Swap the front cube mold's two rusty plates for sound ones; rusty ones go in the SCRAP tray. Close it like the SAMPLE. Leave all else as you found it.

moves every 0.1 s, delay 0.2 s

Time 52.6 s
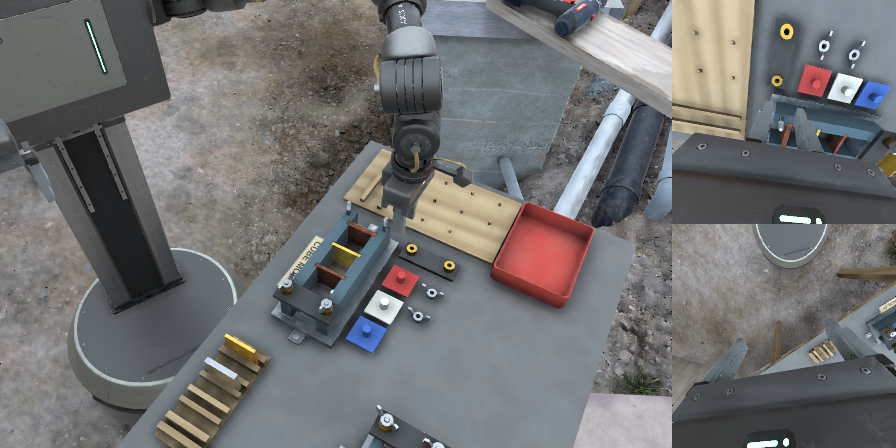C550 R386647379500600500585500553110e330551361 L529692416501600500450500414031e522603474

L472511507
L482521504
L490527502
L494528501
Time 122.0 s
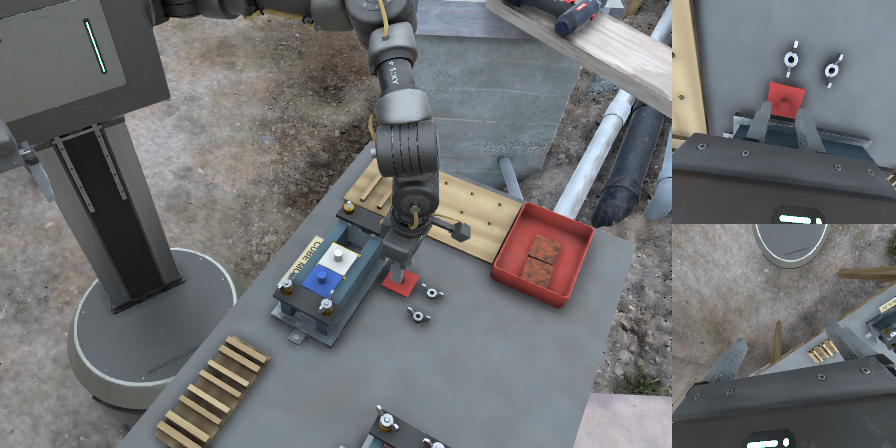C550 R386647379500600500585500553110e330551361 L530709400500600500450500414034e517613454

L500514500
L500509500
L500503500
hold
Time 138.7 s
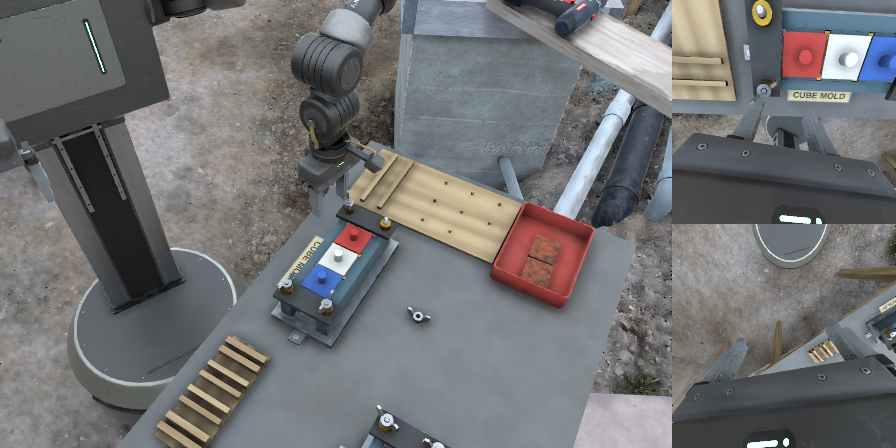C550 R386647379500600500585500553110e330551361 L499694428500600499434500424055e523602478

L512500470
L492500474
L477500486
L469500504e497495492
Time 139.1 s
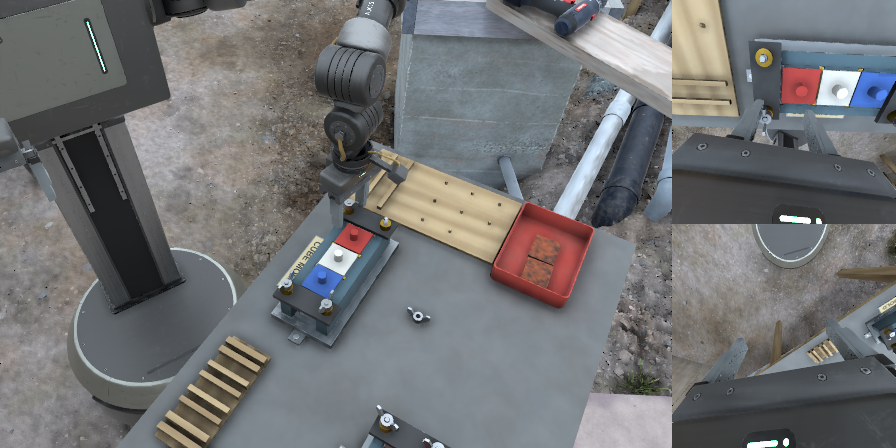C550 R386647380500600500585500553110e330551361 L506694422499600500435500424056e523603475

L472500520e501497506
L487500528
L505500527
L519500516
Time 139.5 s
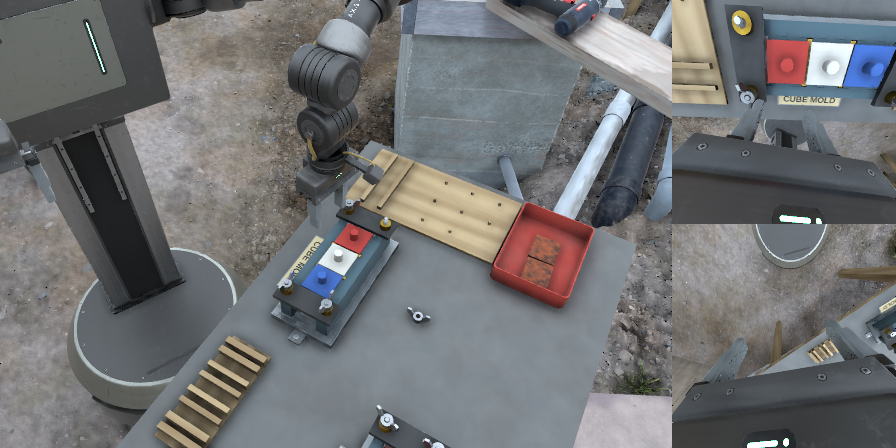C550 R386647379500600500585500553110e330551361 L497694421500600500435500424056e521601472

L523501505
L520501495
L514500491
L508500492
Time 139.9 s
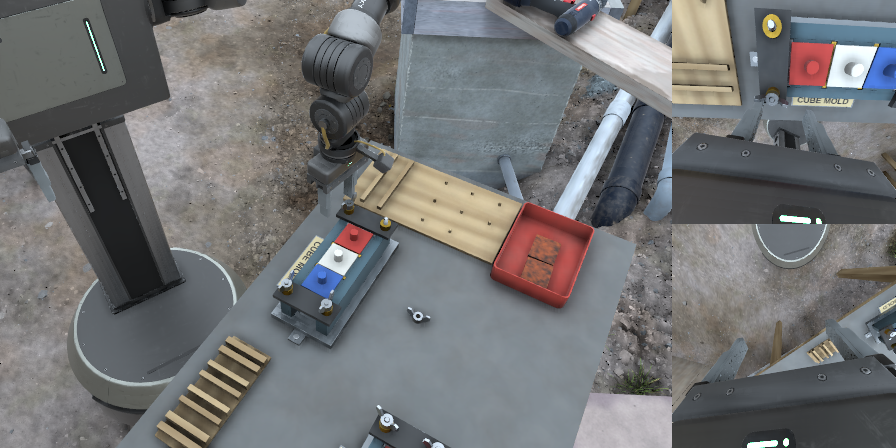C550 R386647379500600500585500553110e330551361 L502694428500600500435500424055e523603480

hold
hold
hold
L503501504500495500500
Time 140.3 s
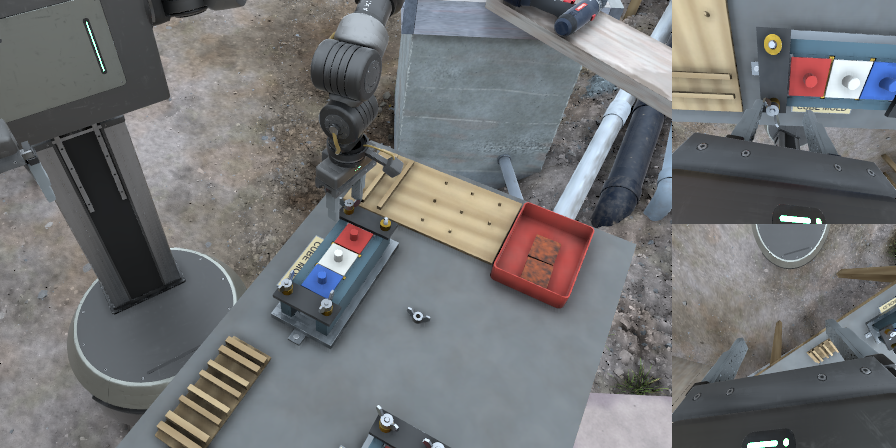C550 R386647379500600500585500553110e330551361 L505694426500600500435500424056e523603479

L505502509500490500500
L505504510500490500500
L503505507500492500500
L501506504500493500500
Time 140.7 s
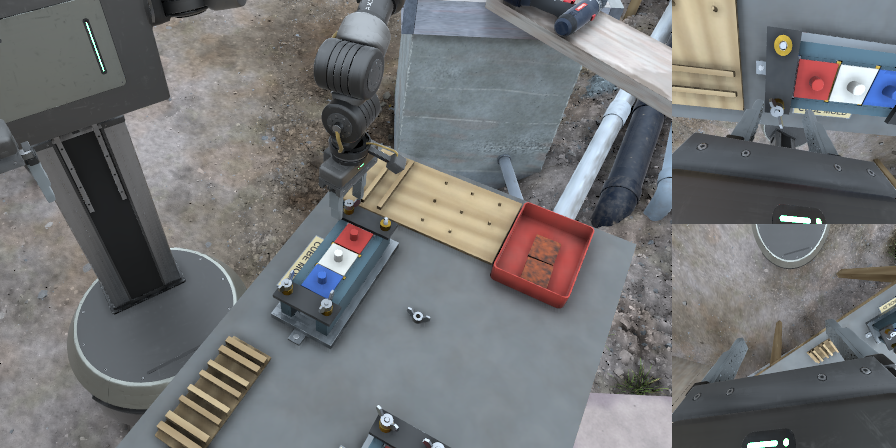C550 R386647379500600500585500553110e330551361 L506695428500600500442500419056e524604481

L501506503500494500500
L500504501500496500500
hold
L500500500
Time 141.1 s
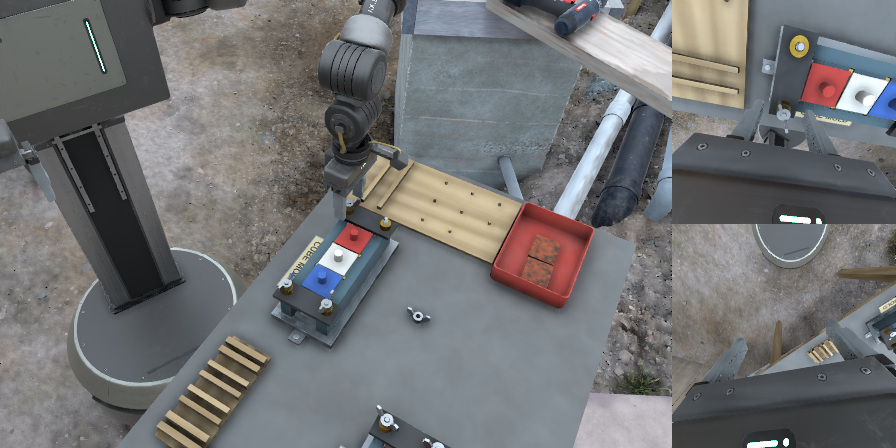C550 R386647379500600500585500553110e330551361 L507697429500600500449500414056e524605482

L500500501500500500460
L500500501500500500460
L500500500500500500460
L500499500500500500460
L500499500500500500464
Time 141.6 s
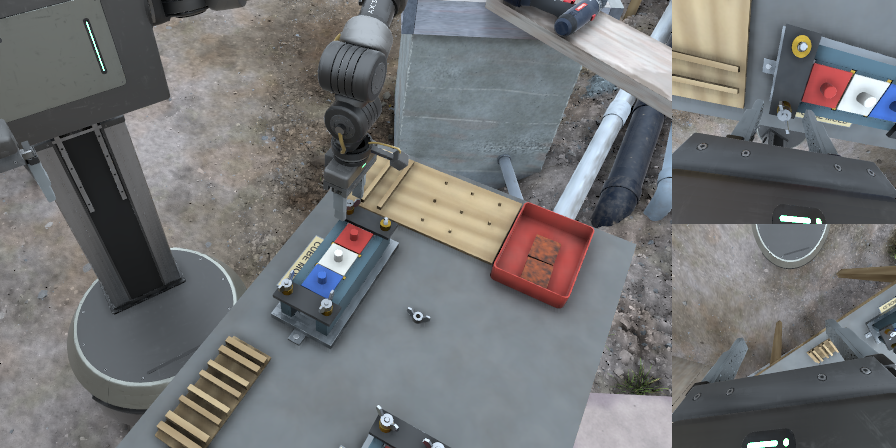C550 R386647379500600500585500553110e330551361 L507697429500600500450500413050e524606483

hold
hold
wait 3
L500500500500508500500
L500500500500516499500e500496500
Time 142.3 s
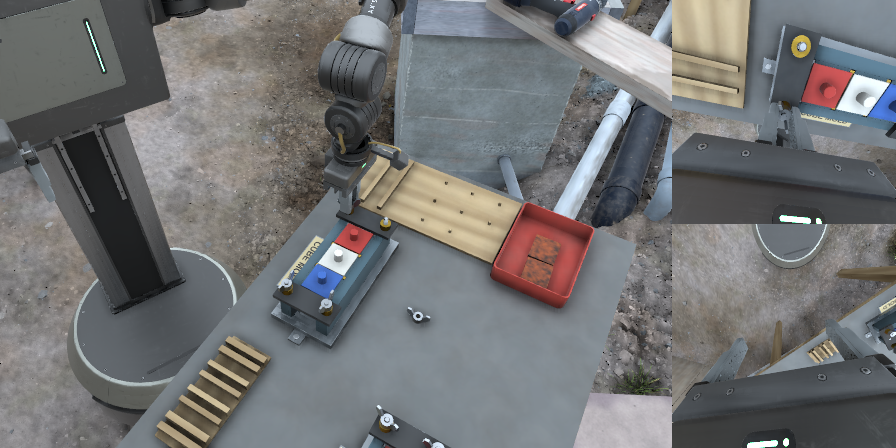C550 R386647379500600500585500553110e330551361 L507697429500600500450500413016e524606483

L500500500500520499500
L500500500500520500500
L500500501500521500500
L500500501500521500500
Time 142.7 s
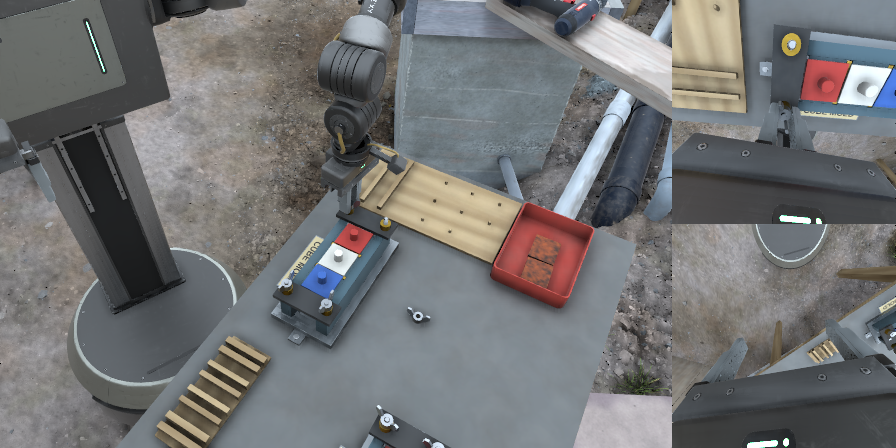C550 R386647379500600500585500553110e330551361 L507697429500600500436500423016e524605482

L500500501500521500500
L500500500500520500500
L500500500500516500500
L500500500500512500500
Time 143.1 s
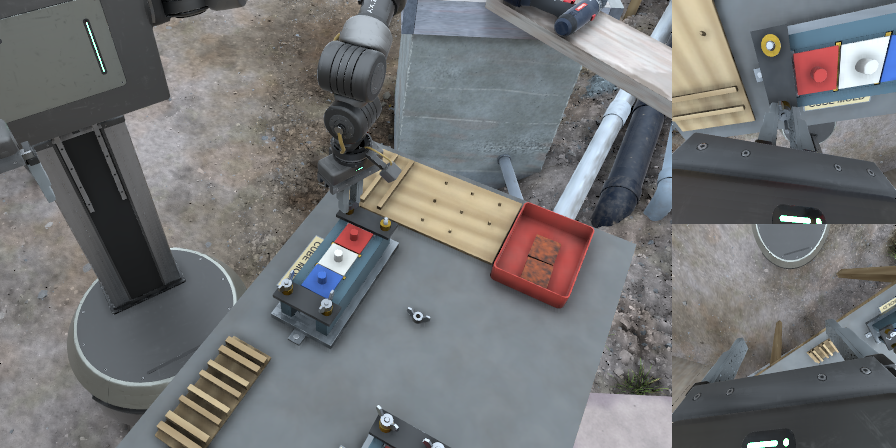C550 R386647379500600500585500553110e330551361 L506697429500600500418500443016e524605482

L500500500500509500500e500496501
L500500500500509500500
L500500500500508500500
L500500500500508500500
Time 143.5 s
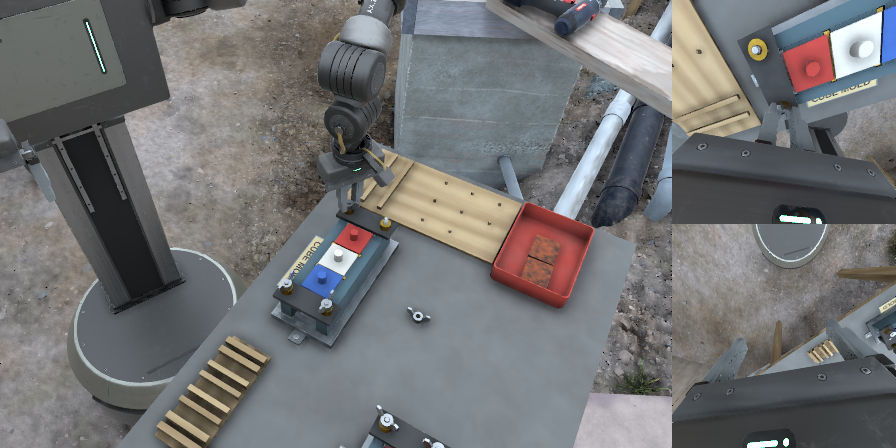C550 R386647379500600500585500553110e330551361 L506697429500600500410500457016e524605482

L500500500500509500500
L500500500500509500500
L500500500500509500500
L500500500500509500500
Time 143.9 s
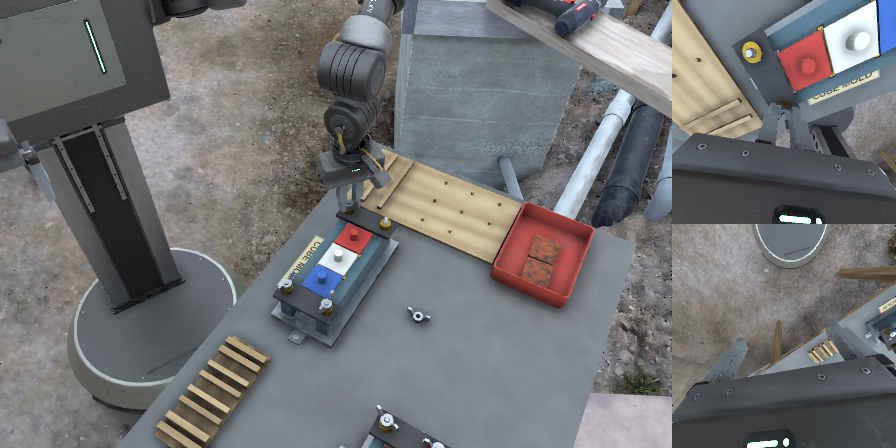C550 R386647379500600500585500553110e330551361 L506697429500600500406500465016e524604482

L500500500499509500500
L500500500499509500500
L500500500500499500500
hold
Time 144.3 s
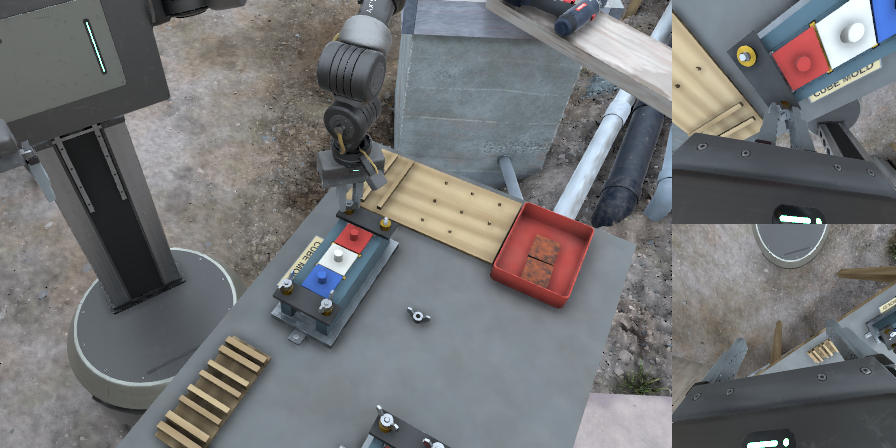C550 R386647379500600500585500553110e330551361 L506697429500600500404500473017e524604482

hold
hold
hold
L500500500500500500520
hold
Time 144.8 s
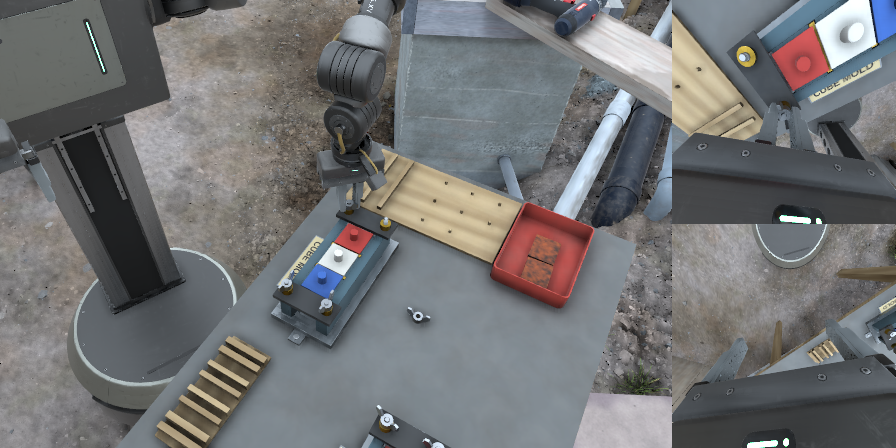C550 R386647379500600500585500553110e330551361 L506697429500600500404500473016e524604482

hold
hold
hold
hold
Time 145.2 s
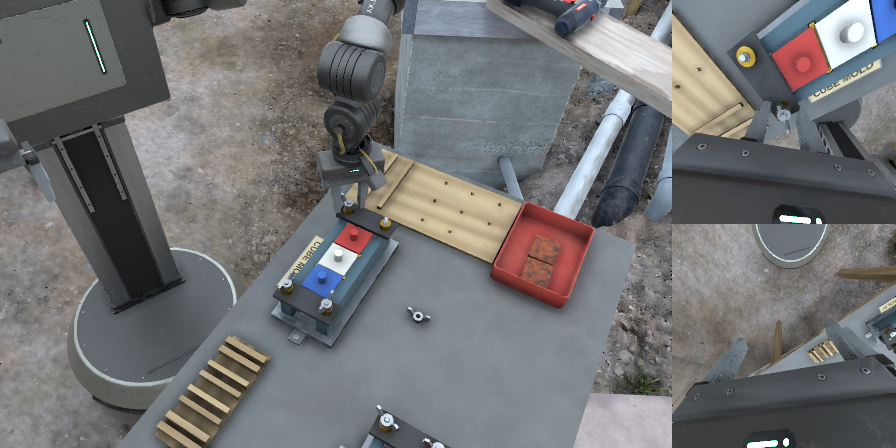C550 R386647379500600500585500553110e330551361 L506697429500600500404500473036e524604482

L500494500500499500500
L502487498
L506480491500496500500
L511478482500492500497
L517484472500487500500
L522495466500484500500
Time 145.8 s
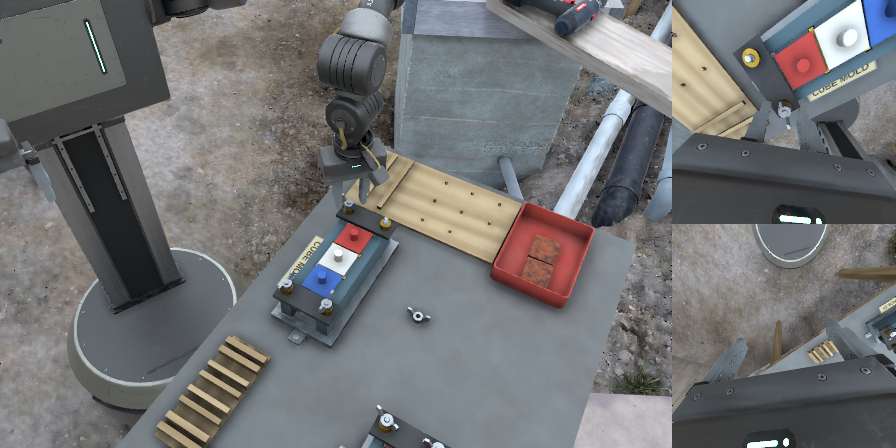C550 R386647379500600500585500553110e330551361 L507693428500600500404500471036e523602482

L525505461500482500500e493501466
L526511459500481499500
L526515459500481499500
L526518459500481499500
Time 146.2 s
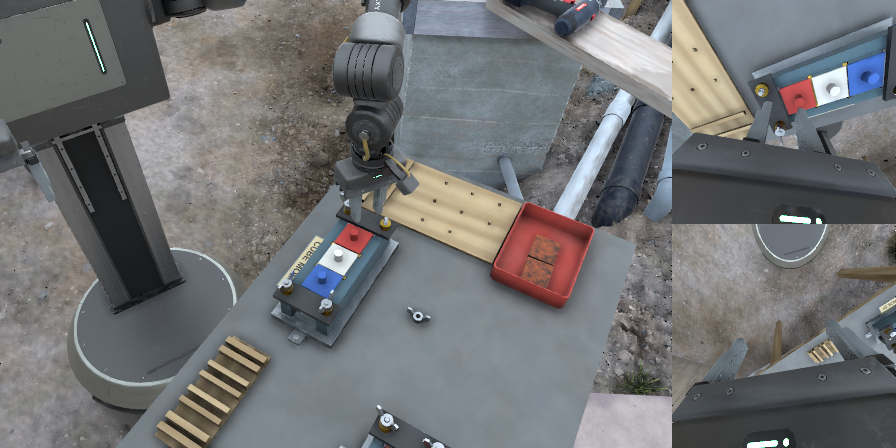C550 R386647379500600500585500553110e330551361 L515690415499600500412500452033e521600472

L527519458499481500500
L527520458499481499500
L526520461499482499500
L522520466500484499500
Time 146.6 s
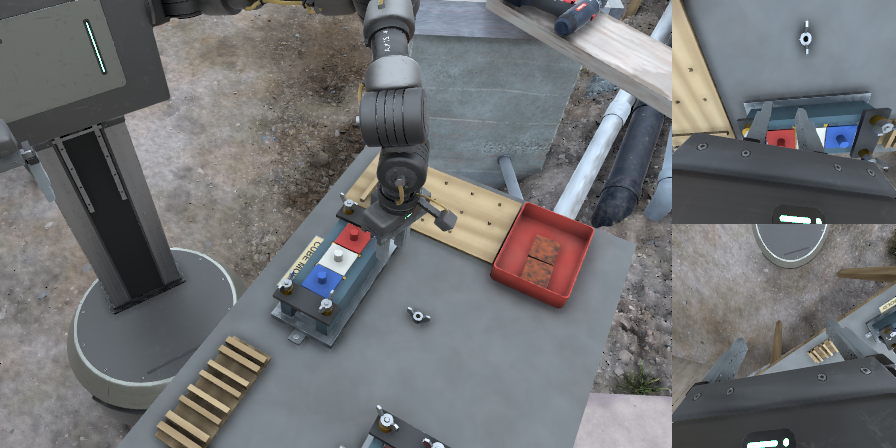C550 R386647379500600500585500553110e330551361 L524695401500600501425500433033e517606455

L518520473500487499500
L514520479500490499500
L509518488500494499500
L505515494
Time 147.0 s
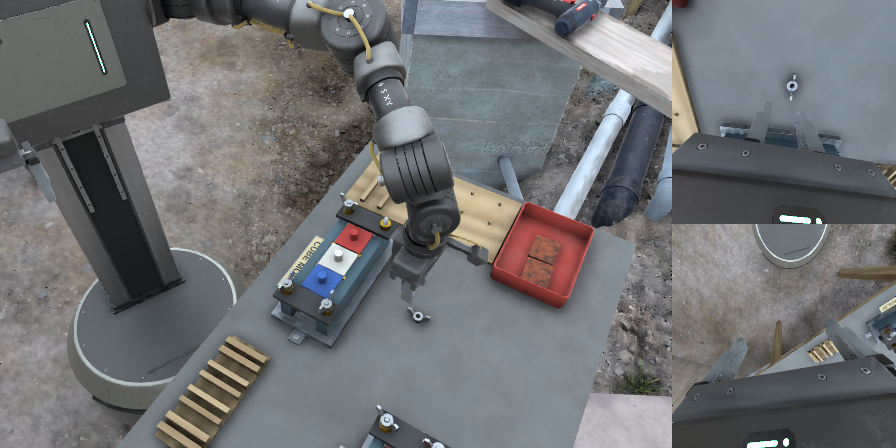C550 R386647379500600500585500553110e330551361 L534704385499600501445500417033e507615437

L502509498499499499500
hold
hold
hold
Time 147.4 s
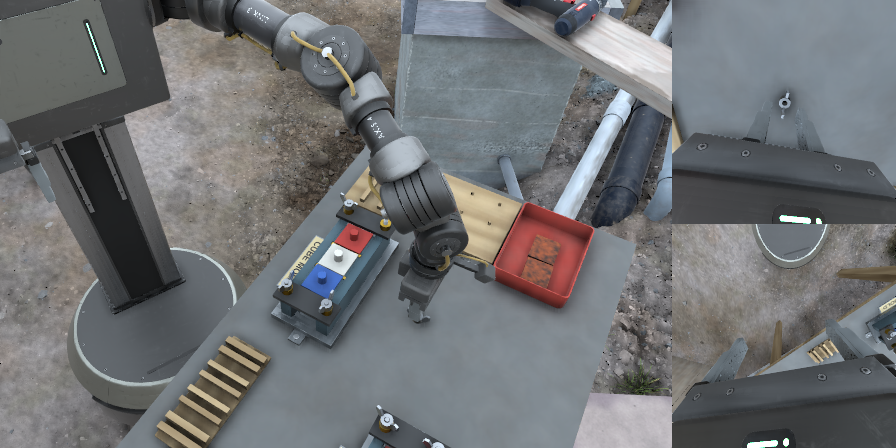C550 R386647379500600500585500553110e330551361 L537710382500600501450501414033e502622430

hold
L501504500
L501508500500499500500
L501514501
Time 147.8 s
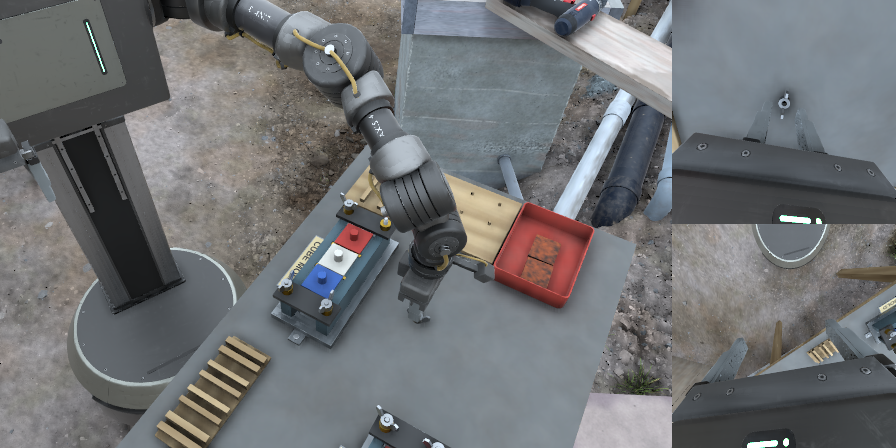C550 R386647379500600500585500553110e330551361 L537710381500600500450500413033e503622431

L500518500500499500500
L500517500
L499512500
L500505500
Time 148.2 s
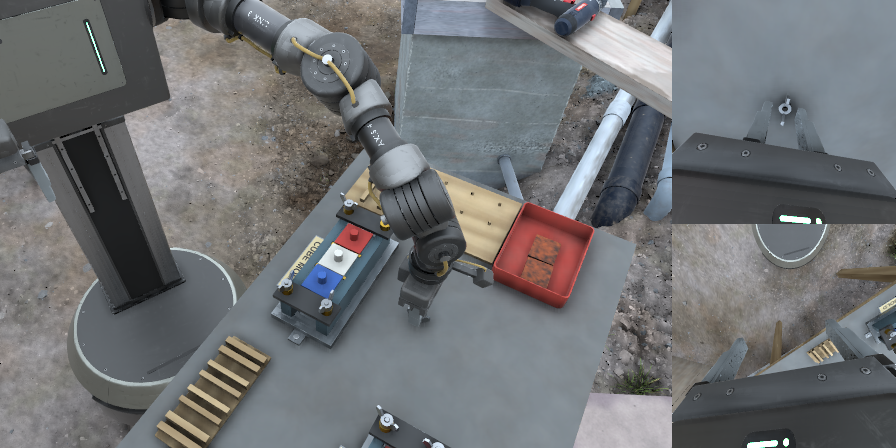C550 R386647379500600500585500553110e330551361 L537714382500600500451500413033e501626430

hold
hold
L500500500500500500467
hold
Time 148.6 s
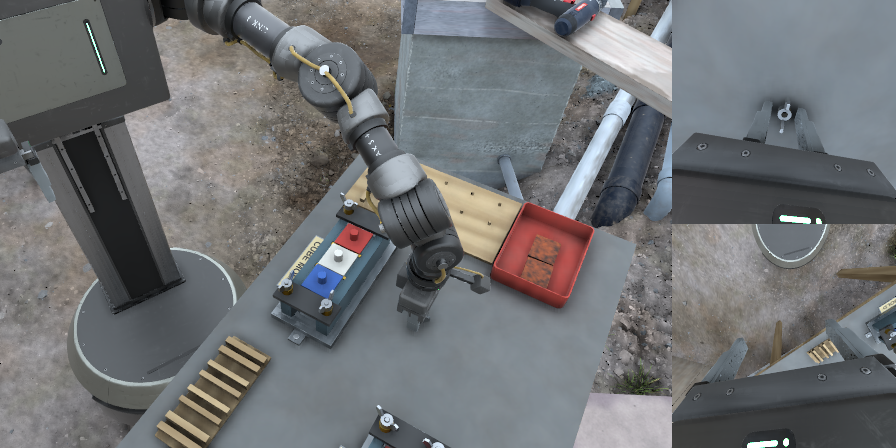C550 R386647379500600500585500553110e330551361 L537718381500600500451500413033e501628429

hold
hold
hold
hold
hold
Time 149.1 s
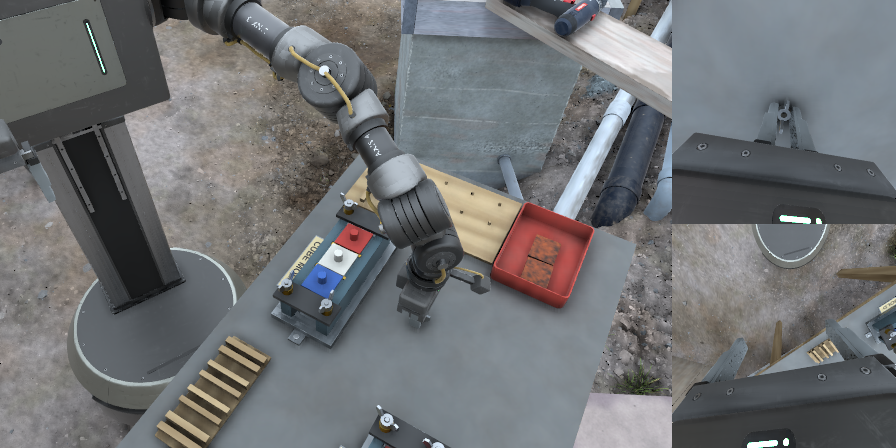C550 R386647379500600500585500553110e330551361 L537718381500600500451500413017e500628429

hold
L499495505500499501500
L497490510500497501500
L494481520500494500500
L490473529500493500500
L487465536500492500500e533468552
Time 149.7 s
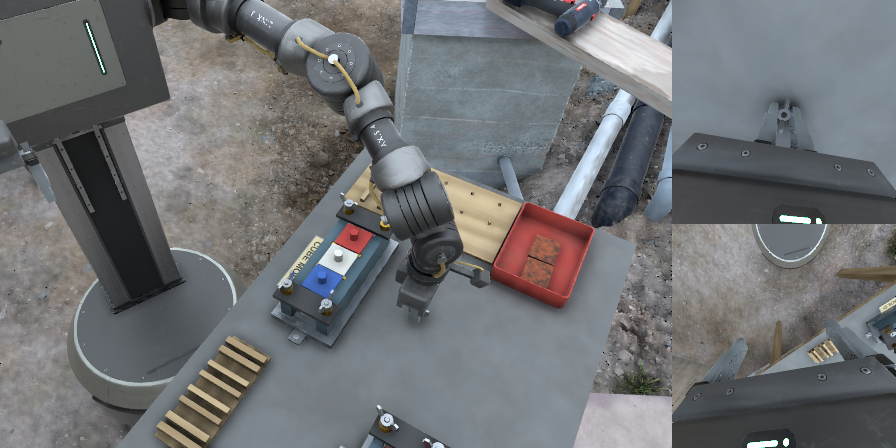C550 R386647379500600500585500553110e330551361 L536716384500600500454500411017e503626432

L486462540500491501500e528468553
L485462541500490501500e521467550
L485464541501490501500e515469545
L486467539501490501500e510470541
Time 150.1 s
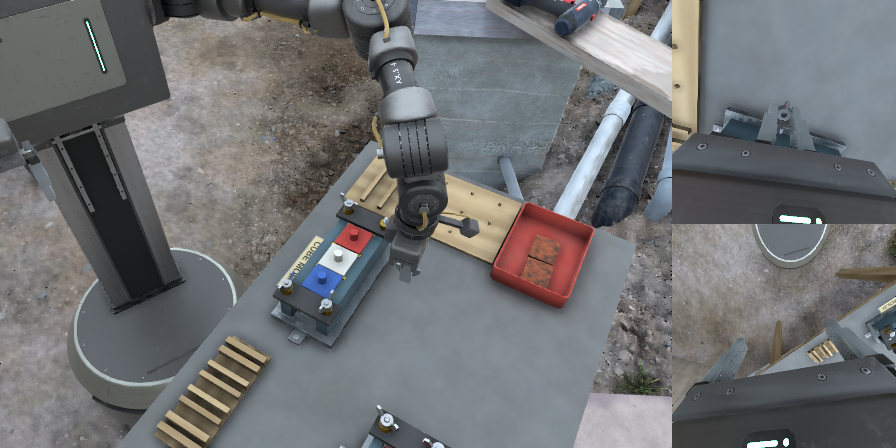C550 R386647379500600500585500553110e330551361 L531702398501600499464500407017e516614451

L487473537501491501500e507476537
L488484534501492501500
L490494530501493501500
L494504519501495501500
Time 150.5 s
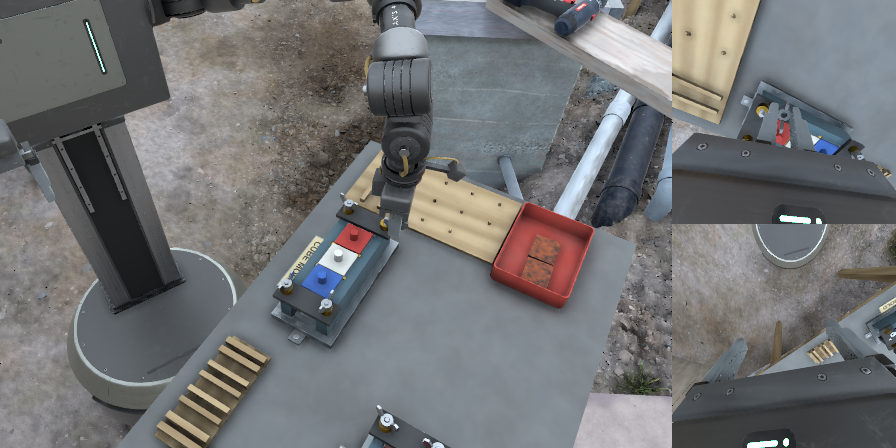C550 R386647379500600500585500553110e330551361 L526690413500600499476500403017e521603469

L497510509
L499509503500499500500
L499504501
hold
